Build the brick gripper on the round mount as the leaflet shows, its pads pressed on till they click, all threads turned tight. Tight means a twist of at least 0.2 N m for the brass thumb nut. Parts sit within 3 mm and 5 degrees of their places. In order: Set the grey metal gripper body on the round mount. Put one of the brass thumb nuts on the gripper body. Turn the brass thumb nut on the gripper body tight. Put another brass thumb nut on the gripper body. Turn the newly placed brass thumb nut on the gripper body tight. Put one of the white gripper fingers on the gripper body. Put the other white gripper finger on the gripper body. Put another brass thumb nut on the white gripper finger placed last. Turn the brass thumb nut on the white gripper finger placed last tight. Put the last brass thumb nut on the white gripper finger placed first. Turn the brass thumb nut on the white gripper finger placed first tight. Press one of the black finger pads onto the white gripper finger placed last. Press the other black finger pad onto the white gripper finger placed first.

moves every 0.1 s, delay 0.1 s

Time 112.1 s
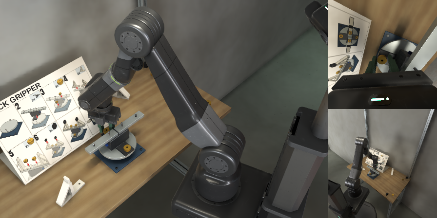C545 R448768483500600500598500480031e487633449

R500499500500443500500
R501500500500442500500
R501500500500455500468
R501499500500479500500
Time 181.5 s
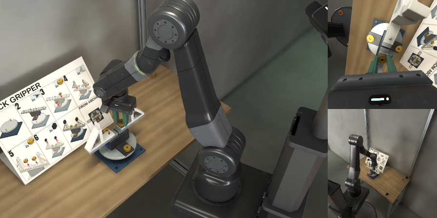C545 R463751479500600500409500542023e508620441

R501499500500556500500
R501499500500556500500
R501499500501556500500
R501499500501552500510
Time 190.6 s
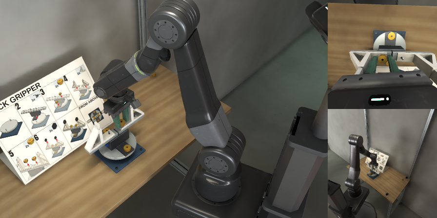C545 R463750479501600500448500415031e508620441

R501499499500443500500
R501500499500443500500
R500500500500443500500
R501500500500444500500
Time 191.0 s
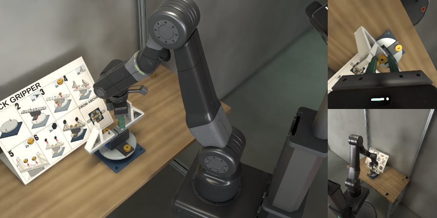C545 R463750479500600500531500405031e508620441

R501499500500444500500
R501499500500443500500
R500499500500447500469
R500500499500467500500
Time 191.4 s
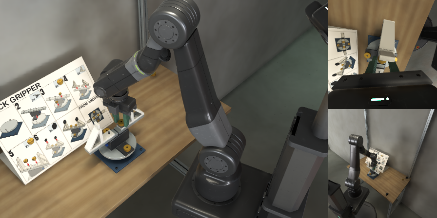C545 R463750479500600500592500461031e508620441

R501500499
hold
R501499500500500500500
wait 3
R501499500500525500500
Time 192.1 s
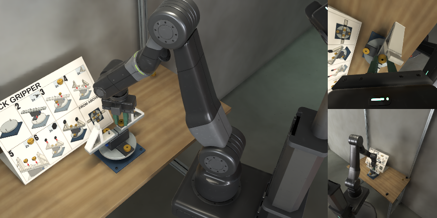C545 R463750479500600500598500479023e508620441

R501499500500549500500
R501499500500558500500
R501499500500558500500
R501499500500558500500
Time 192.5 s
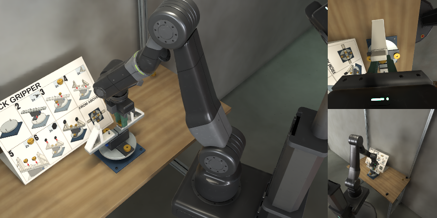C545 R463750479500600500562500421023e508620441

R501499500500559500500
R501499500500559500500
R501499500500558500500
R501499500500558500500
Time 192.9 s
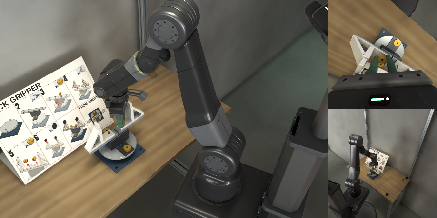C545 R463751479500600500478500402023e508620441

R501499500501559500500
R501499500501559500500
R501499500500558500500
R501499500500558500500
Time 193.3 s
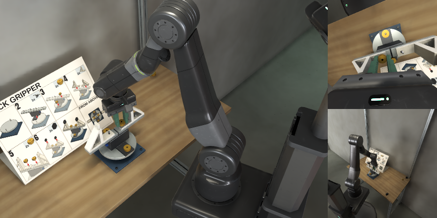C545 R463751479500600500411500455023e508620441

R501499500500559500500
R501499500500559500500
R501499500500555500500
R501499500501535500500
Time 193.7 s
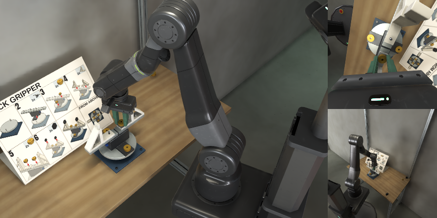C545 R463751479500600500408500539024e508620441

hold
R501499499500503500500
hold
R501499500500501500510
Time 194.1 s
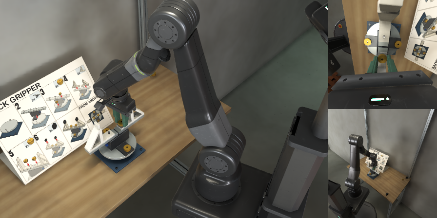C545 R463751479501600500418500557024e508620441

hold
hold
hold
R501498499
R501494499
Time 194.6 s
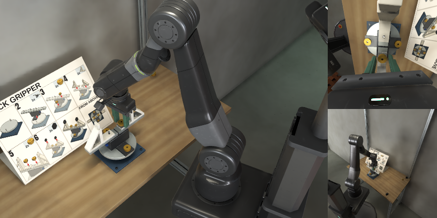C545 R463750479501600500418500557034e508620441

R501489499
R501478500
R500467500
R501459503500498500500
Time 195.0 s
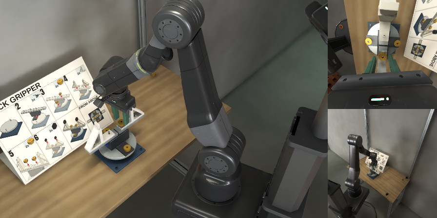C545 R463745479501600500418500557034e512618439

R503455509500495500500
R505455521500490500500
R508458534500485500513
R511468548500479500500
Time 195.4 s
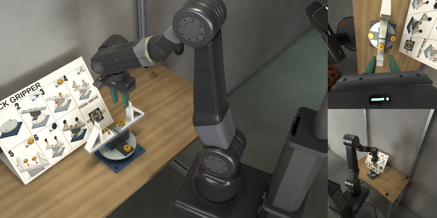C545 R464726484500600501414500550034e523614435

R514479557500474500500
R514497561500473499500
R514514562500472499500
R514529562500472499500
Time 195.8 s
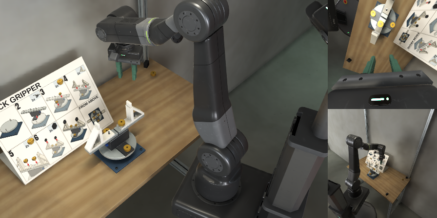C545 R470717507500600500401500517047e522616443

R515537562501472500500
R515542562501472500500
R515544562501472500500
R515545562501472500500
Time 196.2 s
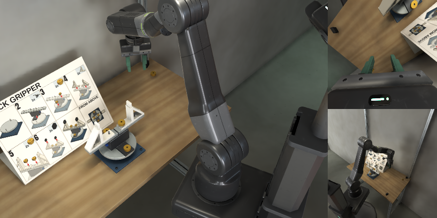C545 R475729531500600499402500480047e513625464

R515544562501472500500
R515544561501472500500
R514544560501472500500
R513544557501473500500
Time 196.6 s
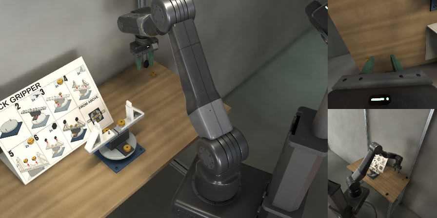C545 R483751561500600499422500437047e508641488

R512544552501476500500
R510540540501482500500
R507534526501487500500
R503524513502493500500
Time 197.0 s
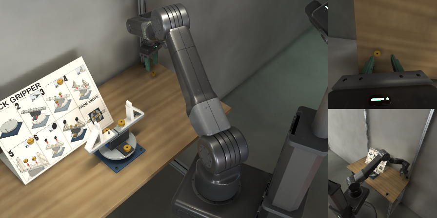C545 R488769584501600499449499414047e507662507

R501514504
R500506499
hold
hold
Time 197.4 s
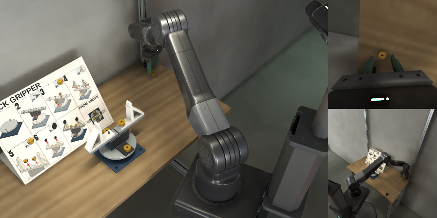C545 R489776587501600500454500411047e506668510

R500499499
hold
R500499499
hold
hold
R500498498
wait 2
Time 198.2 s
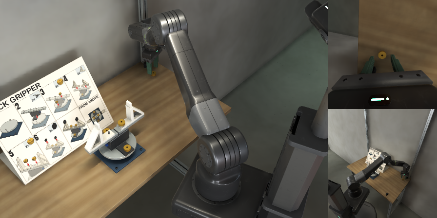C545 R489776587501600500454501411047e506668510

hold
R501502499
R502505499499500501500
R502509499
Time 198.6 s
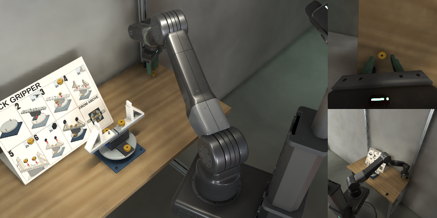C545 R489777587500600500454500411047e506668510

R501512499500500500500
R500511498
R500507498
R500502499
